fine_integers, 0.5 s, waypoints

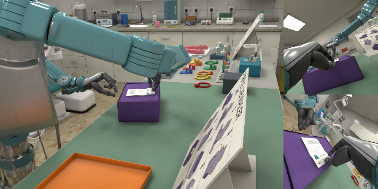R 528 -132 945, 6 34 -94, 16 92 35, 3, tips 15 34 125, 16 60 125, 6 44 74. L 392 -53 935, 36 -77 -53, -55 28 -79, 0, tips 15 -38 125, 16 -57 125, 6 -43 74. Base. Camera -139 -961 1300, 56 76 -34, 79 -61 -5
52828,-13201,94543,2617,30511,5481,297,1499,3382,12460,1562,5975,12505,626,4384,7424,39192,-5250,93523,-10973,24931,-15088,0,1498,-3810,12464,1592,-5686,12548,643,-4317,7427,0,0,0

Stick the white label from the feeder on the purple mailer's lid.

51866,-13002,94112,2611,30523,5363,2320,907,1338,12630,1579,6039,12571,610,4376,7453,39544,-6614,90842,-11290,25592,-14398,55,1601,-5108,12201,1759,-4482,12311,642,-4317,7227,2,2,-1
